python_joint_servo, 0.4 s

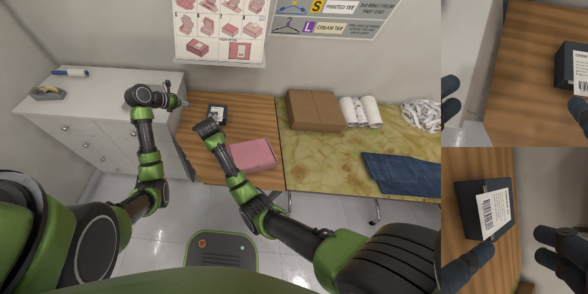R joints -37 23 90 -17 -91 33, 672 97 904, 93 0 -38, 38 1 93, 35, tips 0 -27 145, 12 26 147, -12 26 146. L joints 13 23 110 46 -96 86, 680 271 979, 64 4 -76, 6 -100 0, 99, tips 0 59 146, 12 -58 147, -12 -57 146. Torso joints 539. Base. Camera 106 17 1532, 54 4 -84, 9 -100 1
right.servo_j([-0.653, 0.409, 1.576, -0.289, -1.581, 0.584])
right.gripper.move(0.035)
right.move_thumb(0.000, -0.027, 0.145)
right.move_index(0.012, 0.026, 0.147)
right.move_middle(-0.012, 0.026, 0.146)
left.servo_j([0.230, 0.401, 1.912, 0.804, -1.684, 1.503])
left.gripper.move(0.099)
left.move_thumb(0.000, 0.059, 0.146)
left.move_index(0.012, -0.058, 0.147)
left.move_middle(-0.012, -0.057, 0.146)
torso.move(0.539)
base.move(0.000, 0.000, 0.000)

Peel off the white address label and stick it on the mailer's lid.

right.servo_j([-0.656, 0.412, 1.570, -0.291, -1.581, 0.586])
right.gripper.move(0.036)
left.servo_j([0.235, 0.401, 1.907, 0.808, -1.683, 1.499])
left.move_thumb(0.000, 0.058, 0.146)
base.move(0.001, 0.002, 0.000)
